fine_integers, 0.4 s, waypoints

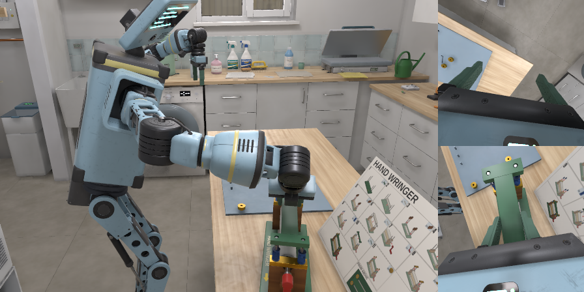R 381 -622 185, 29 52 -80, 87 -49 1, 40. L 388 304 335, 0 1 -100, 0 100 1, 110. Base. Camera -57 -1338 689, 29 88 -38, 95 -32 -1
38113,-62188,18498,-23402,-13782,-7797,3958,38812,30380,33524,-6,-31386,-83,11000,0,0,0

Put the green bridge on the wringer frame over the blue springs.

38062,-62168,17553,-23413,-13793,-7775,0,38769,30392,33536,-6,-31388,-79,11000,4,10,2
